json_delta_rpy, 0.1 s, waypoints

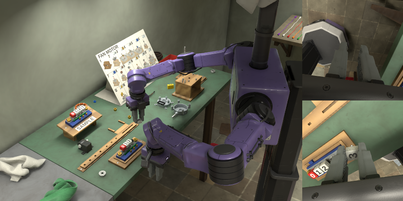R 527 -62 937, 0 0 -100, -77 -63 0, 22. L 398 281 941, 0 0 -100, 90 -44 0, 22. Base. Camera 256 1236 1916, 13 -82 -55, -99 -15 -1

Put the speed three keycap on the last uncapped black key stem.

{"right": {"position": {"x": 7.3, "y": 38.9, "z": 3.9}, "rotation": {"roll": 0.0, "pitch": 0.1, "yaw": -33.8}, "grip": 0.00}, "left": {"position": {"x": 0.3, "y": -0.4, "z": -0.1}, "rotation": {"roll": -0.2, "pitch": 0.5, "yaw": 0.0}}, "base": {"forward": 0.3, "left": 0.0, "turn_left": 0.0}}
